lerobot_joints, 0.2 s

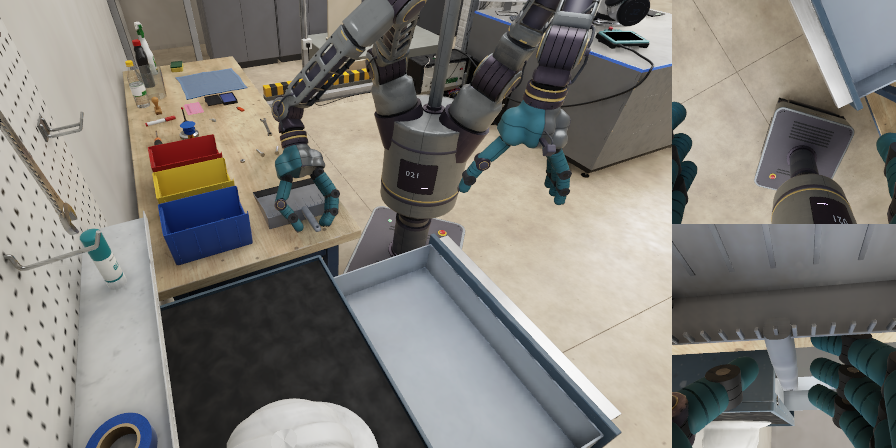R joints -36 58 -77 127 -76 -70 -51, 664 -238 953, 51 42 -75, -63 78 1, 57, tips 0 -43 232, 37 41 234, 0 42 234, -37 41 235. L joints -19 8 -21 114 -20 59 116, 539 290 1136, 0 0 -100, 29 -96 0, 202, tips 0 120 232, 37 -117 234, 0 -117 234, -37 -117 234. Torso joints 92. Camera 1485 149 1741, -70 -26 -66, -35 94 0
{"right_j1.pos": -35.6, "right_j2.pos": 58.3, "right_j3.pos": -76.7, "right_j4.pos": 126.8, "right_j5.pos": -76.2, "right_j6.pos": -69.9, "right_j7.pos": -50.9, "right_grip.pos": 28, "right_thumb_x.pos": 0.0, "right_thumb_y.pos": -43.4, "right_thumb_z.pos": 231.9, "right_index_x.pos": 36.8, "right_index_y.pos": 40.6, "right_index_z.pos": 234.5, "right_middle_x.pos": 0.0, "right_middle_y.pos": 41.8, "right_middle_z.pos": 234.5, "right_ring_x.pos": -36.8, "right_ring_y.pos": 41.0, "right_ring_z.pos": 234.7, "left_j1.pos": -19.3, "left_j2.pos": 8.4, "left_j3.pos": -21.1, "left_j4.pos": 114.5, "left_j5.pos": -20.1, "left_j6.pos": 58.7, "left_j7.pos": 115.8, "left_grip.pos": 100, "left_thumb_x.pos": 0.0, "left_thumb_y.pos": 119.6, "left_thumb_z.pos": 231.8, "left_index_x.pos": 36.8, "left_index_y.pos": -116.9, "left_index_z.pos": 234.5, "left_middle_x.pos": 0.0, "left_middle_y.pos": -116.9, "left_middle_z.pos": 234.5, "left_ring_x.pos": -36.8, "left_ring_y.pos": -116.9, "left_ring_z.pos": 234.5, "t1.pos": 92.2}

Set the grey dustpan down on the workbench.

{"right_j1.pos": -35.6, "right_j2.pos": 57.1, "right_j3.pos": -77.1, "right_j4.pos": 127.3, "right_j5.pos": -76.7, "right_j6.pos": -70.6, "right_j7.pos": -51.4, "right_grip.pos": 28, "right_thumb_x.pos": 0.0, "right_thumb_y.pos": -43.5, "right_thumb_z.pos": 231.7, "right_index_x.pos": 36.9, "right_index_y.pos": 40.7, "right_index_z.pos": 234.6, "right_middle_x.pos": 0.0, "right_middle_y.pos": 40.9, "right_middle_z.pos": 234.5, "right_ring_x.pos": -36.9, "right_ring_y.pos": 41.3, "right_ring_z.pos": 234.7, "left_j1.pos": -19.3, "left_j2.pos": 8.3, "left_j3.pos": -21.1, "left_j4.pos": 114.5, "left_j5.pos": -20.2, "left_j6.pos": 58.7, "left_j7.pos": 115.9, "left_grip.pos": 100, "left_thumb_x.pos": 0.0, "left_thumb_y.pos": 119.6, "left_thumb_z.pos": 231.8, "left_index_x.pos": 36.8, "left_index_y.pos": -116.9, "left_index_z.pos": 234.5, "left_middle_x.pos": 0.0, "left_middle_y.pos": -116.9, "left_middle_z.pos": 234.5, "left_ring_x.pos": -36.8, "left_ring_y.pos": -116.9, "left_ring_z.pos": 234.5, "t1.pos": 92.2}
